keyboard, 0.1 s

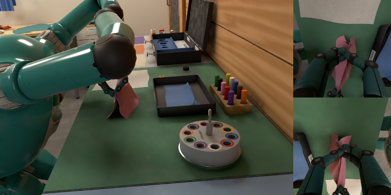R -133 339 840, -1 100 0, -100 -1 -4, 0, tips 0 -5 143, 12 7 145, -12 7 145. L -128 340 1018, 1 100 0, 100 -1 4, 0, tips 0 13 142, 12 2 141, -12 4 144. Base. Camera 433, -3 40 92, 100 7 0

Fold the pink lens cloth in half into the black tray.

R> d3 r7 w2 L> d3 r6 w2
